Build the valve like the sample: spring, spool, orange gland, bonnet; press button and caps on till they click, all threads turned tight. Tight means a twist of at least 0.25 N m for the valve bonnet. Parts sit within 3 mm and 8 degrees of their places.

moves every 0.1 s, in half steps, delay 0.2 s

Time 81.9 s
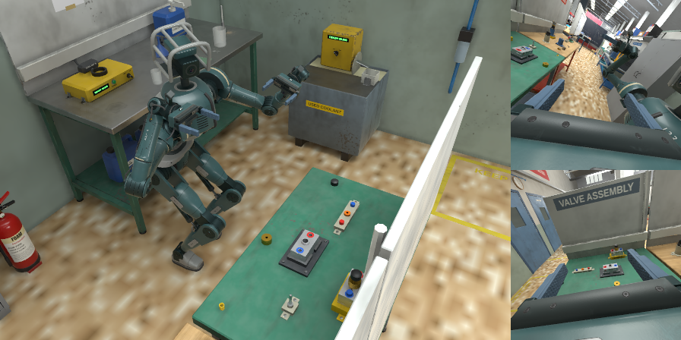C540 R452698549586506449450496414110e382756540 L512723641441508420422470555110e511778716

hold
E510507
E535525
E569550
E601574
E622589
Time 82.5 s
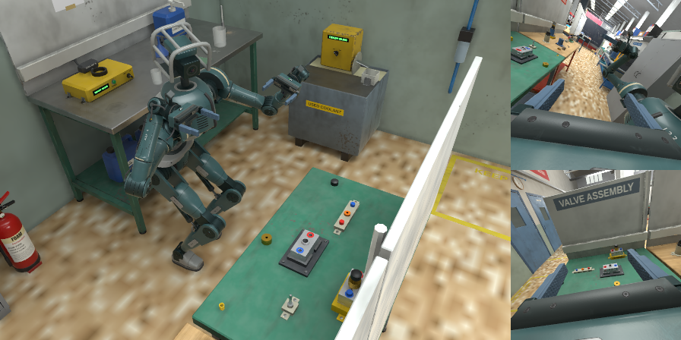C540 R452698549586506449449496414110e382756540 L512723641441508420422470555110e511778716

E624591
E608579
E576556
hold
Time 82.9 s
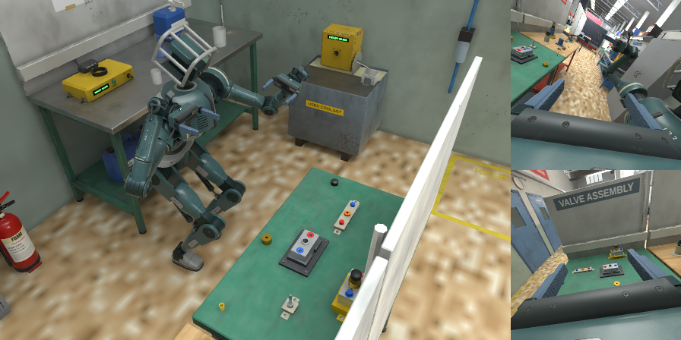C540 R452698549586506449449496414110e382756540 L512723641441508420422470555110e511778716

hold
hold
hold
hold
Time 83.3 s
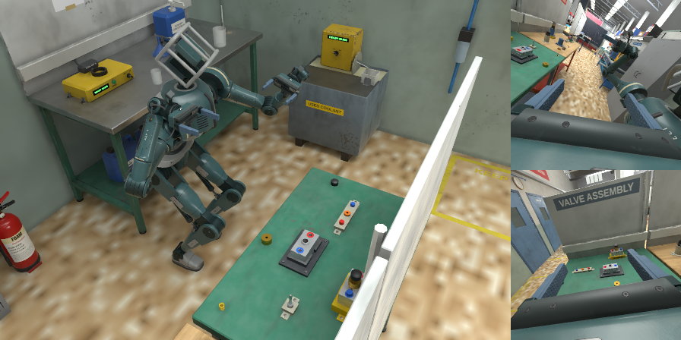C540 R452698549586506449449496414110e382756540 L512723641441508420422470555110e511778716

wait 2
R500496500 L500496500
R500484500e500484500 L500484500e500484500
R500470500e502470500 L500470500e500470500
R500456500e498456500 L500456500e500458500
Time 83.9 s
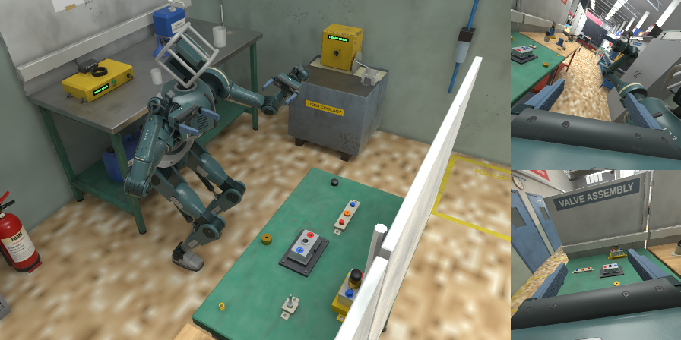C540 R452697549586507449449496414110e382755540 L512723641441508420422470555110e511778716

R500448500e490444500 L500448500e504450499
R500450500e490446500 L500450500e502452500
R500456502e498456500 L500456500e500458500
R500460500e502462500 L500460500e498460500
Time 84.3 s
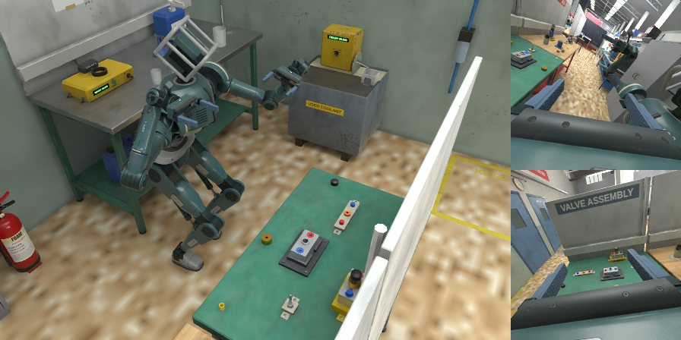C540 R452686549586507449449496414110e380743540 L512712641441508420422470555110e512767716

R500458500e502458500 L500458500e500458500
R500458500e500458500 L500458500e500458500
R500458500e500458500 L500458500e500458500
R500458500e502460500 L500460500e498458500
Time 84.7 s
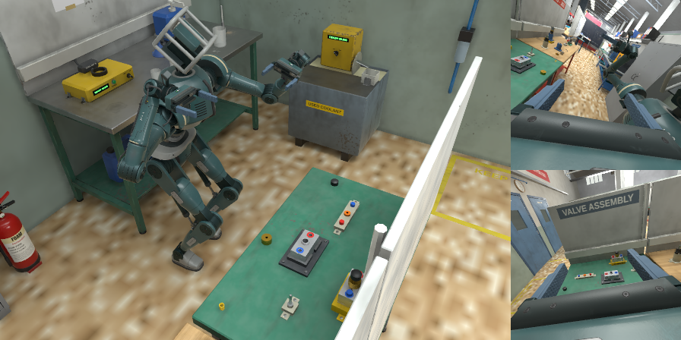C540 R452679549586507449449496414110e380737540 L512704641441508420422470555110e512761716

R500458500e504460499 L500458500e498458500
R500462500e508466500 L500462500e498460500
R500474500e512478499 L500472500e497470503
Re512492499
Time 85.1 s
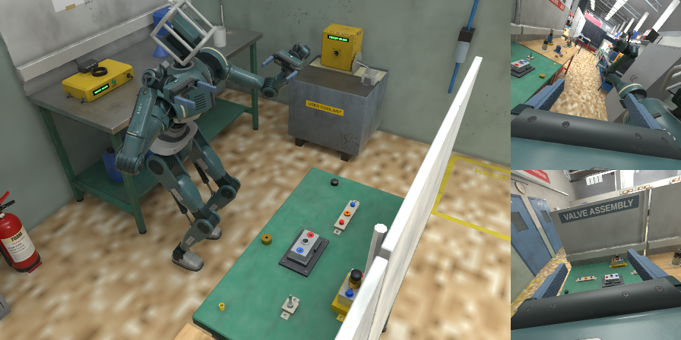C540 R452669549586506449449496414110e381726540 L512695641441508420422470555110e511750716

hold
hold
hold
hold
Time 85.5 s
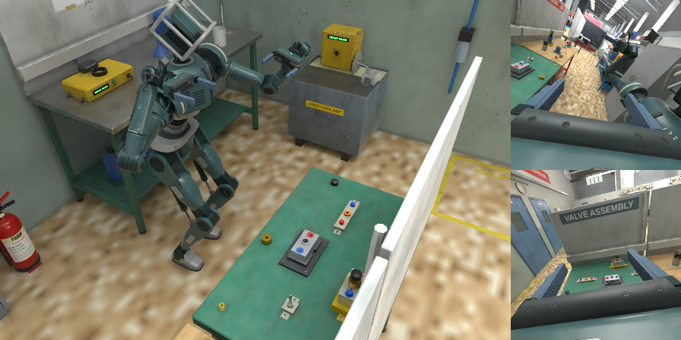C540 R452668549586507449450496414110e383726540 L513693641441508420422470555110e511748716

R500498500
B502498499
B505494497
B509490494
B512486492
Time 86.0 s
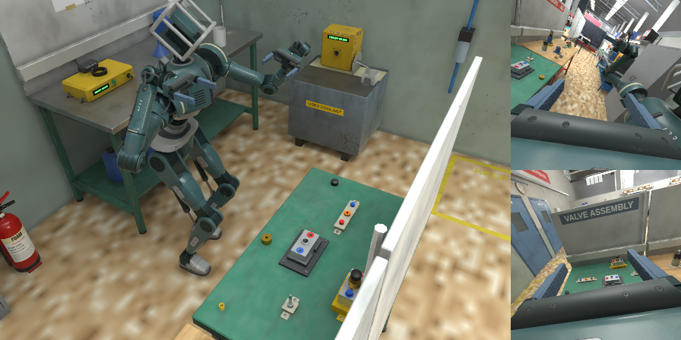C540 R452667549586506449449496414110e382725539 L513693640441508420422470555110e512748715

B516482490
B519478488
B522474486
B524471484
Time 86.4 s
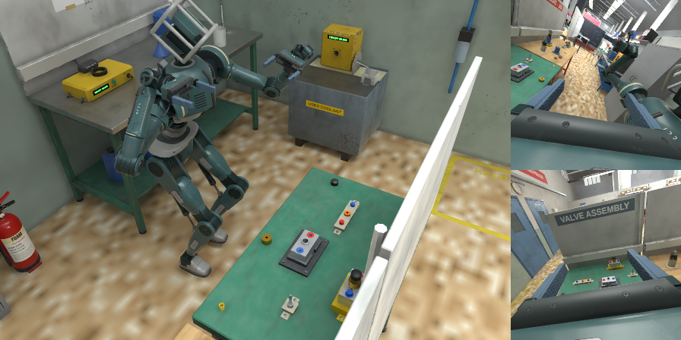C540 R452667541585506447448496415110e382725533 L514693632439508421423470557110e515748707

B526468482
B529466481
B531464480
B532462479
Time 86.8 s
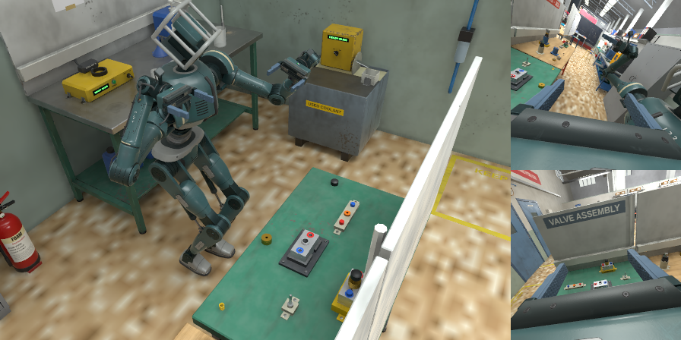C540 R450667522582506443443496418110e380725516 L517693609435508425426470561110e522748682

B533460478
B534459478
B534459478
B534459477
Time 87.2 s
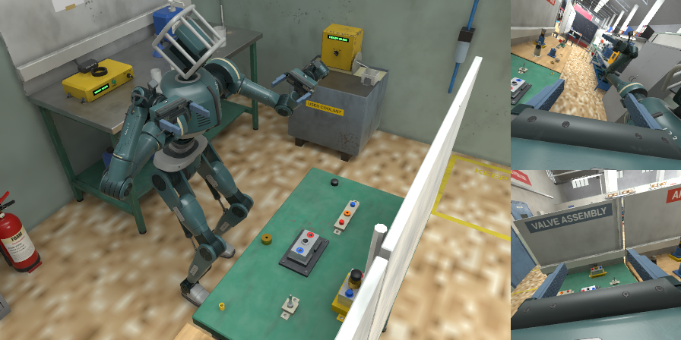C540 R448667500578506438438496421110e377725498 L520693583430508429430470565110e529748654

B534460477
B533461478
B532463479
B530464480
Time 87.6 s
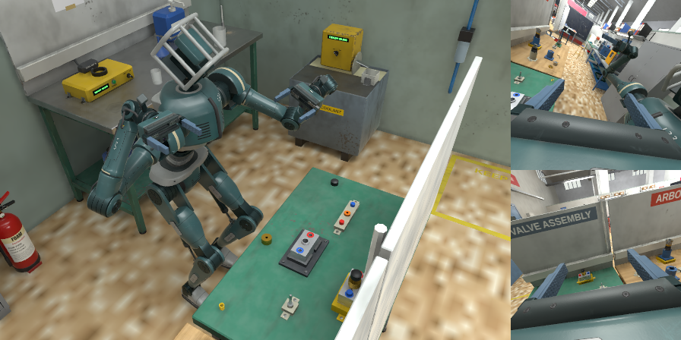C540 R444667479575507434434496425110e373725484 L520693558426508433434470569110e534748632

B528466482
B526469483
B524472484
B521475486
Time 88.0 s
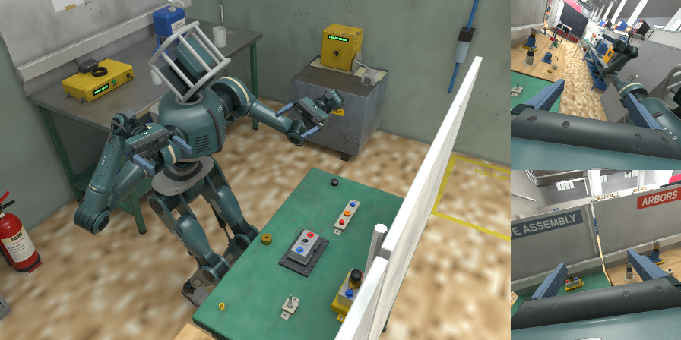C540 R438667456570507429429496429110e367725464 L519693530422508438439470573110e538748601

B518479489
B515483491
B512487492
B508491494
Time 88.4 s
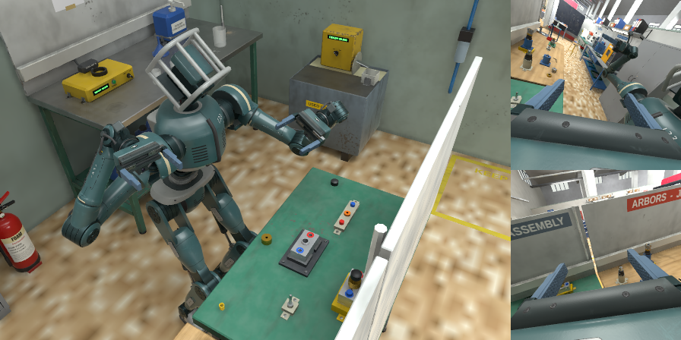C540 R434667443567507426427496432110e364725454 L518693513420508441441470575110e539748585

B504495497
hold
hold
hold
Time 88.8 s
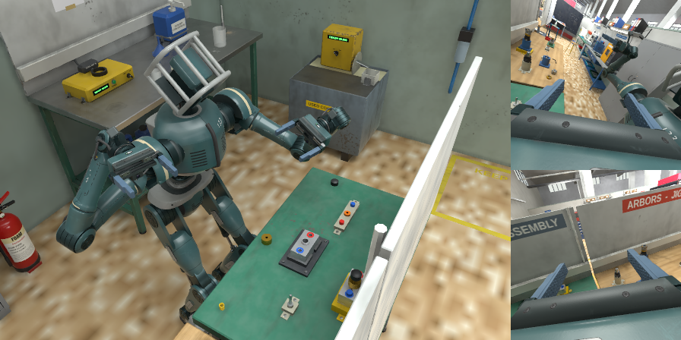C540 R432667438566507426426496433110e363725451 L517693508419508442443470576110e539748580

hold
hold
R504512495501500502460
R511526487504500502460
R521550473508502505460
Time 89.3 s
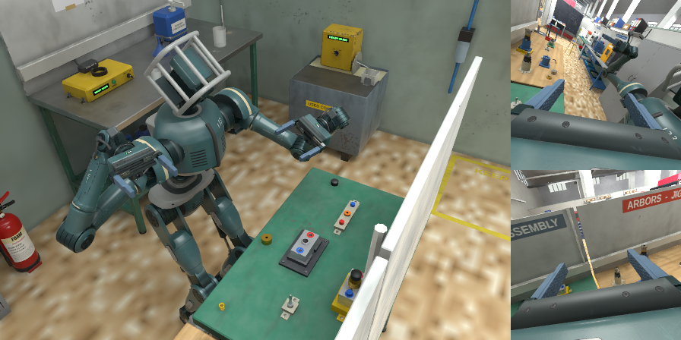C540 R432667439566507426426496433110e363726451 L517693508419508442442470576110e539748580

R528572462510502508463
R534590456512502509500
R536600455513502511500
R537604457513502511500
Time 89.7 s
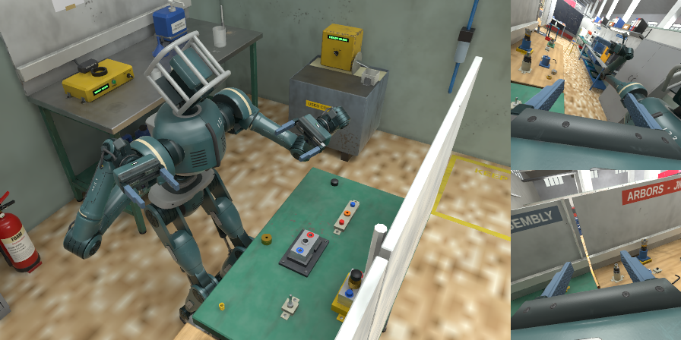C540 R437679433565513426425496434078e369738451 L517693508419508442442470576110e539748580

R537604461513502511500
R538606466513502511500e514564527
R538608470514502512500e509554527
R535608477521504515500e504532519
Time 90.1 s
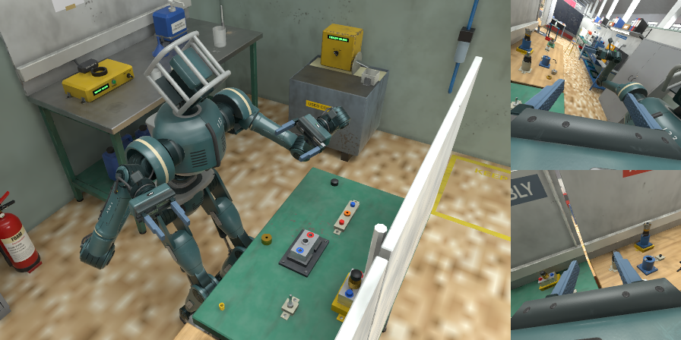C540 R443697425563524426425498434063e372749454 L517693508419508442442470576110e539748580

R533606485529504520500e500506504
R532606495531504524500e502496496
R531606505531504524500e508496493
R528606516531506524500e515500493
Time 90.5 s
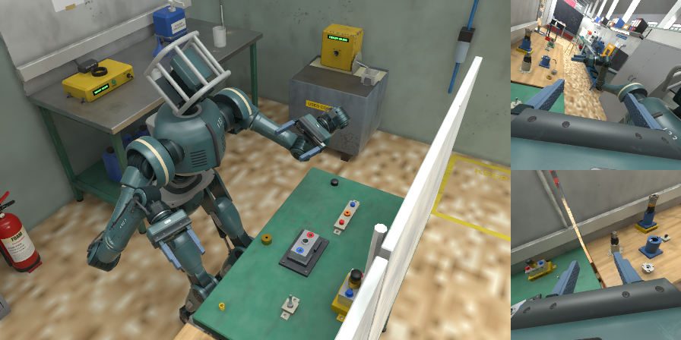C540 R452722419557544431423499436063e373756458 L517693508419508442442470576110e539748580

R525604527531506524500e522504494
R525604534533504524500e515496491
R522604536533504524500e513492490
R518602534531504524500
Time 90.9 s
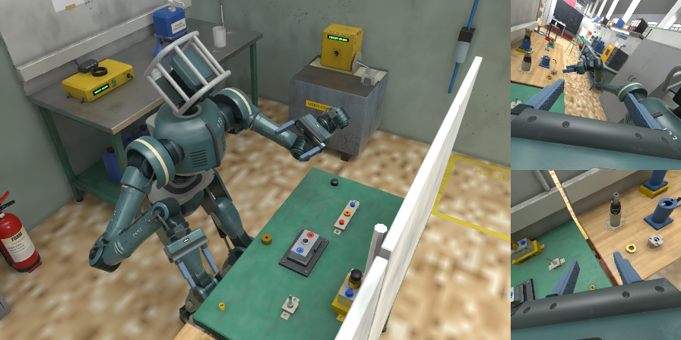C540 R457741422547565440421500439063e376757457 L517693508419508442442470576110e539748580

R517600532530504522500
R514598527525502518500
R510592520517502513500
R506576513509502506500e500528519
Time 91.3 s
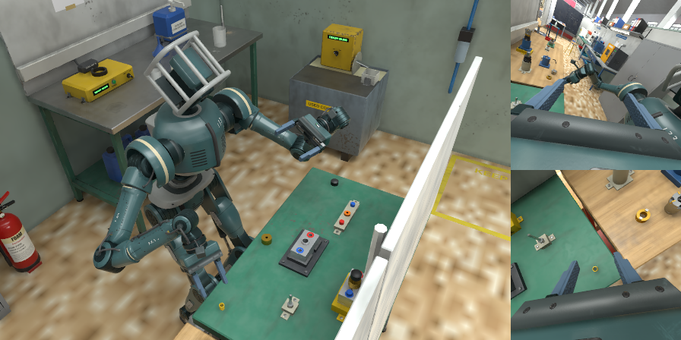C540 R462765429531585457419500441063e381759456 L517693508419508442442470576110e539748580

R503556505
R501534502
R500518500
R500508500
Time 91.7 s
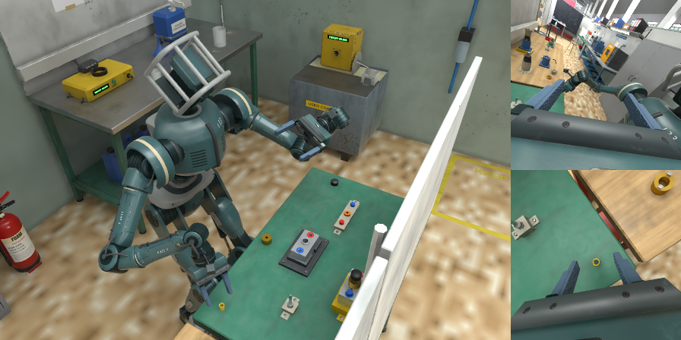C540 R463780431527588462418500442063e380763460 L517693508419508442442470576110e539748580

hold
hold
hold
hold
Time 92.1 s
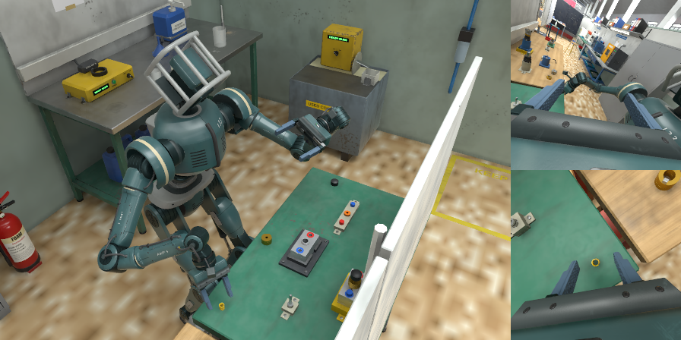C540 R463781431527588462418500442063e380763460 L517693508419508442442470576110e539748580

R503504501500500500466
R504512500
R506524499
R506530499
R504526500
R502518499
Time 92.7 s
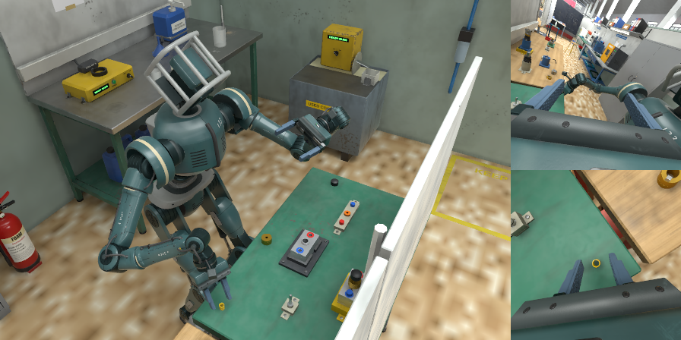C540 R464784431527588462418500442043e380764460 L517693508419508442442470576110e539748580

R500510500
hold
hold
R500498500500498500471
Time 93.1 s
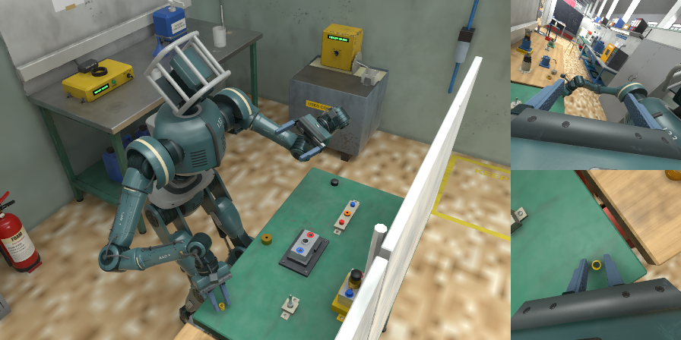C540 R464788431527588462418500442029e379765461 L517693508419508442442470576110e539748580

hold
R500500500500500500500
hold
hold
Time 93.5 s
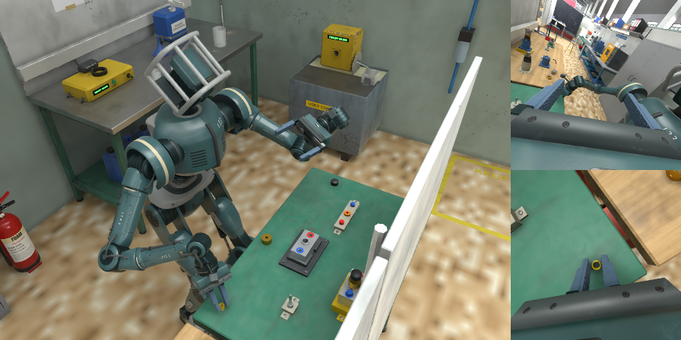C540 R464788431527588462419500442016e379765461 L517693508419508442442470576110e539748580

hold
R504492502
R509484506500498500500
R527476521500492500500
R549474538500484500500e551512495
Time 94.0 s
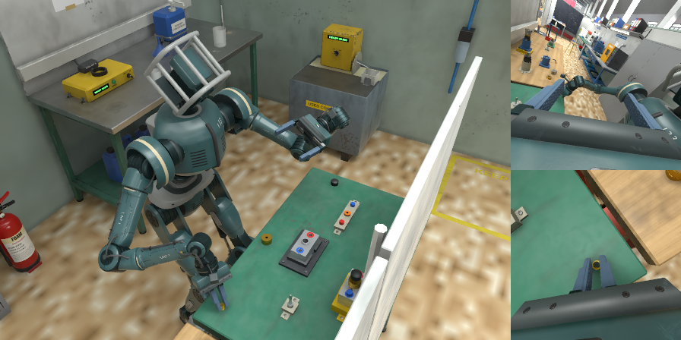C540 R465787431527588462419500442015e380765461 L517693508419508442442470576110e539748580

R570472554500480500500e572516496
R582470562500476500500e584514496
R587470567500474500500e590508497
R586472569502474499500e590504502
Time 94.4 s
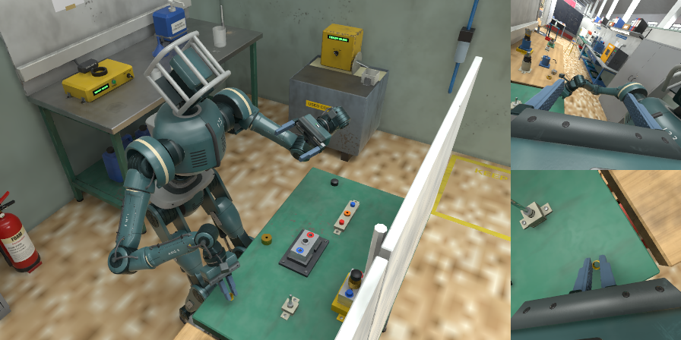C540 R476782440531588465426500433015e394767460 L517693508419508442442470576110e539748580

R586472569502474499500e588496503
R586472569500474500500e585480493
R586472569500474500500e583474494
R586474569499474498500e581468498
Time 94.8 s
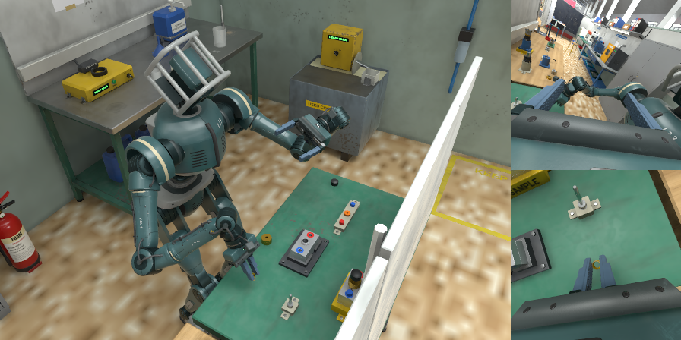C540 R491777452536589471438500422015e408767460 L517693508419508442442470576110e539748580

R584474569501474497500e578466502
R584474569502476499500
R585474570502474499500
R585476568500474500500
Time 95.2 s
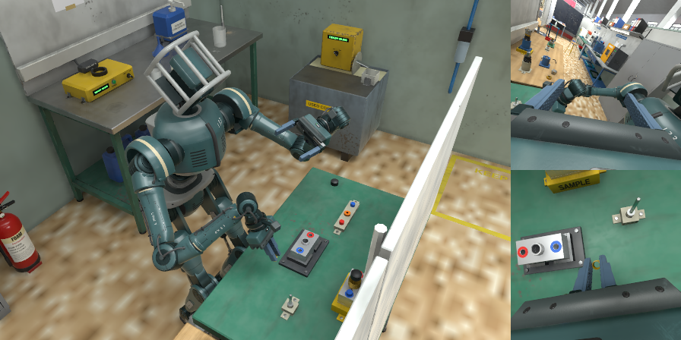C540 R509771467541588478453500412015e425761459 L517693508419508442442470576110e539748580

R578480563499476498500
R569486556499480498500
R548498541500486500500
R529508525500492500500
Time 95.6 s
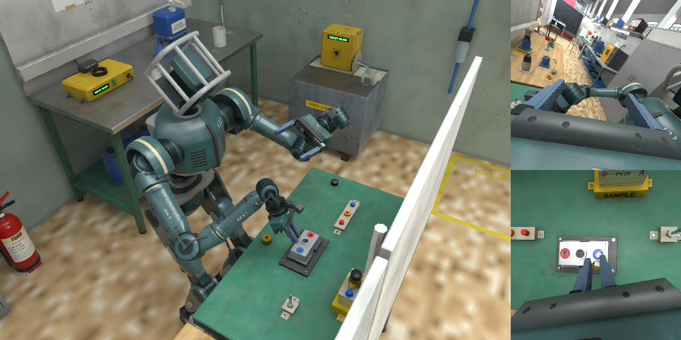C540 R528766482545589487472500404015e445754466 L517693508419508442442470576110e539748580

R513512511
R505510504
R500506500
hold
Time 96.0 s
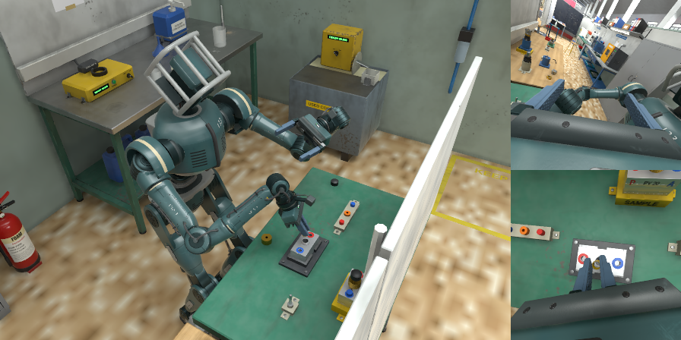C540 R534767487545588489477500403015e448754468 L517693508419508442442470576110e539748580

hold
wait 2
R501506495
R501512490
R501516490
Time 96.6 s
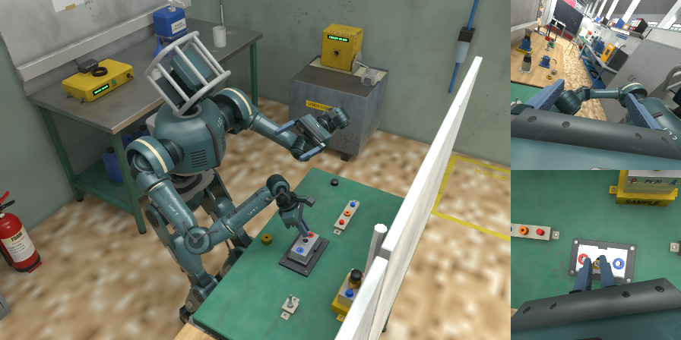C540 R534768487545588489476500403015e447754468 L517693508419508442442470576110e539748580

R501514495
R501516497
R501518497
R500518500
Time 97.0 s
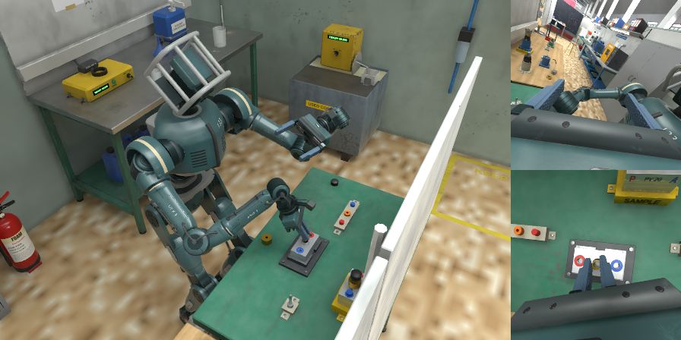C540 R534771485545588489476500403015e446755468 L517693508419508442442470576110e539748580

R500514500
R500508500
hold
hold
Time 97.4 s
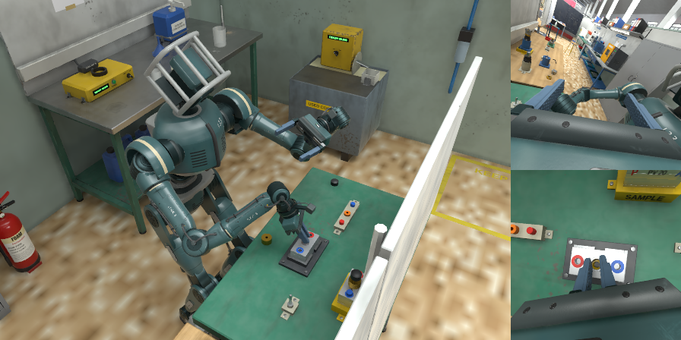C540 R534774485545589489476500403015e445756468 L517693508419508442442470576110e539748580

hold
R500500500500498500512
hold
hold
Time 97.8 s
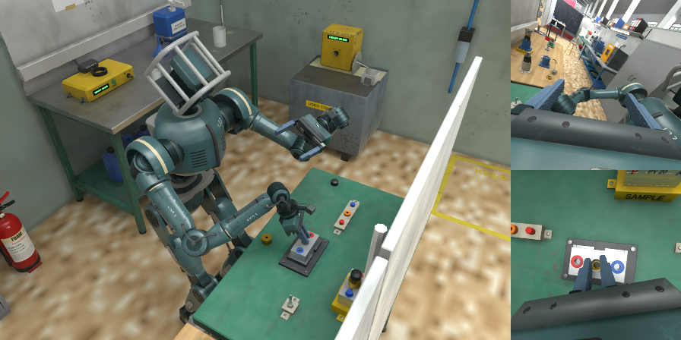C540 R534774485545589489476500403015e445756468 L517693508419508442442470576110e539748580

hold
R500494500
R499486498
R495480484500504500511e499496498
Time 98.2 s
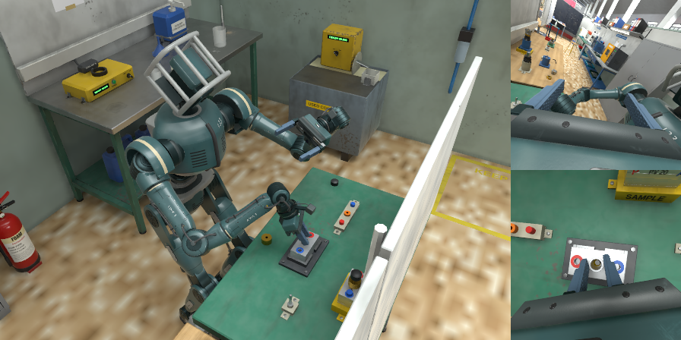C540 R534774485545589489477500403027e445756468 L517693508419508442442470576110e539748580

R490480460499510498500
R480482432499516498500
R474482406499520498500
R468484393500522496500
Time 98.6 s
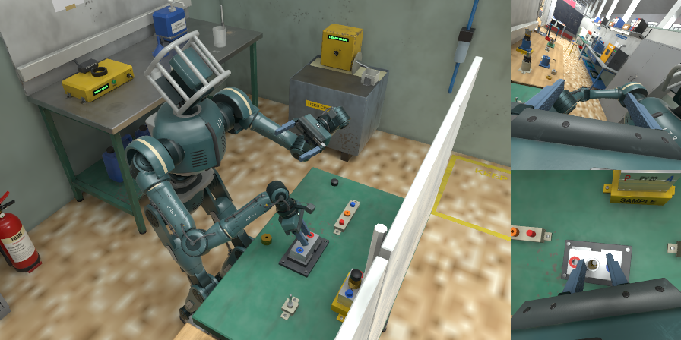C540 R533770480545588487473500404038e443755466 L517693508419508442443470576110e539748580

R468486389500524496500
R466488390498524497500
R466486390498524497500e467492476
R467490391498524497500
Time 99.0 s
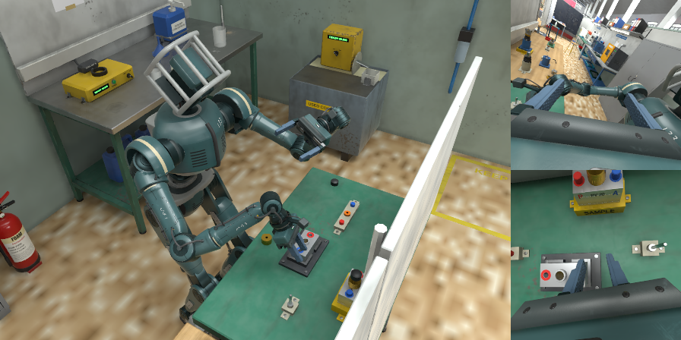C540 R527767461545587480460500408038e436753460 L517693508419508442442470576110e539748580

R469496399499522498500
R475500417497518499500
R483508445497512499500
R491514473499506498500
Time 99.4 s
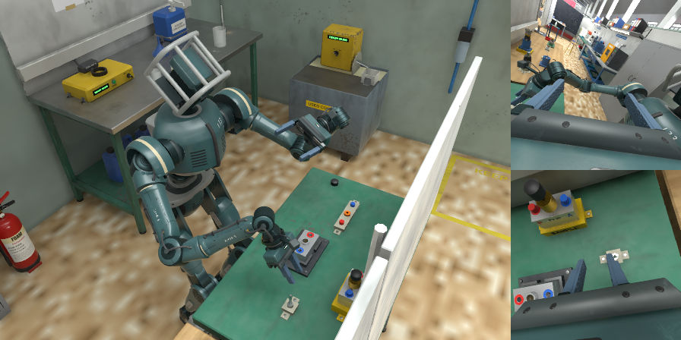C540 R520765436542586471444500417038e429751454 L517693508419508442442470576110e539748580

R496516489
hold
R500504500
hold
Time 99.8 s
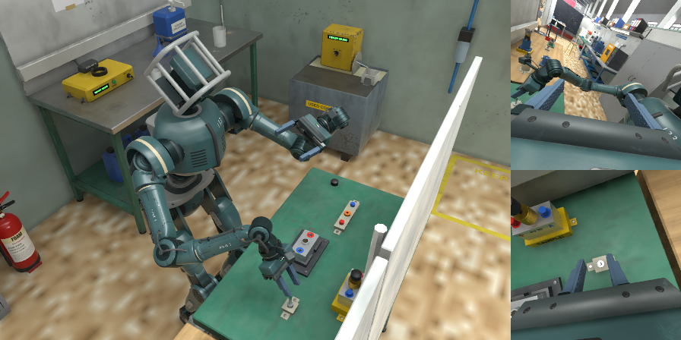C540 R518768431542585469440501420038e426751454 L517693508419508442442470576110e539748580

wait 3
R500510500500500500482
R501522497
R501538497
R499546498
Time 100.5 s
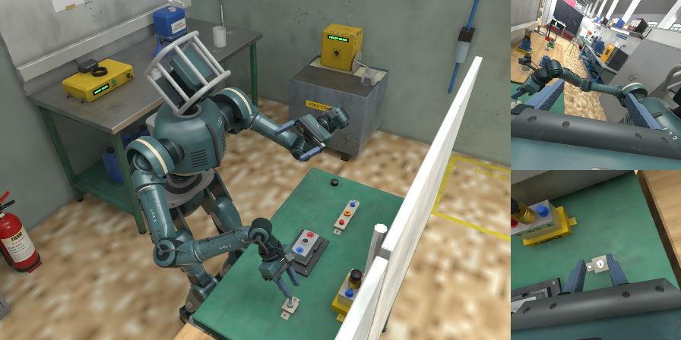C540 R518769431542585469440500420031e426752454 L517693508419508442442470576110e539748580

R498542501
R499528498
R500514500
hold
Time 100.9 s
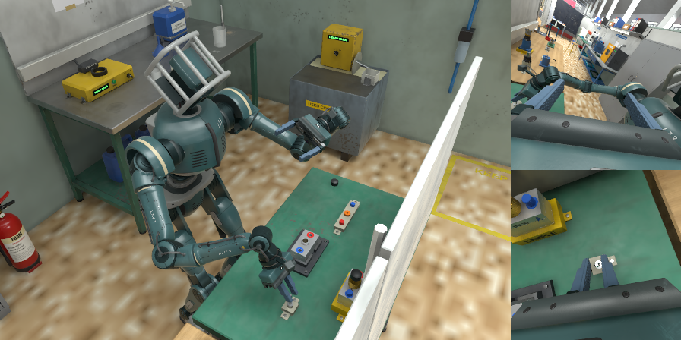C540 R518777430542585469440500420020e424755455 L517693508419508442442470576110e539748580

hold
R500498500500500500480
hold
hold
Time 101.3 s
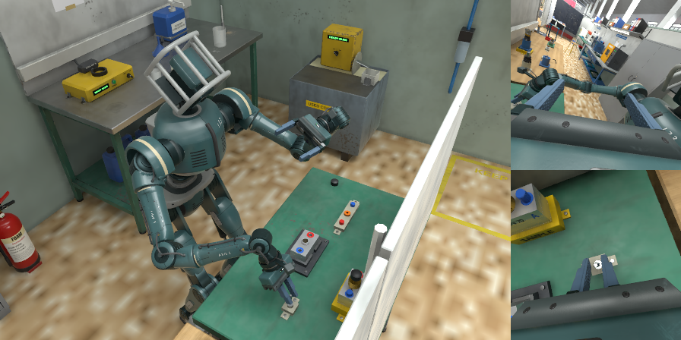C540 R518778430542585469440500420020e424756455 L517693508419508442442470576110e539748580

R500500500
hold
hold
R500488500
R501476502
